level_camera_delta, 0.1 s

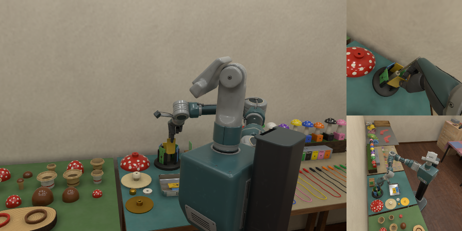R 15 492 1231, -1 100 10, -15 -10 98, 0, tips 15 38 125, 17 53 126, 6 44 68, -10 41 61, -22 40 55. Base. Camera 653, 1 29 96, 100 -5 0

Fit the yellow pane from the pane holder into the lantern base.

R501518500500500500501t501506498i501494498m500500500r500500501l500500500
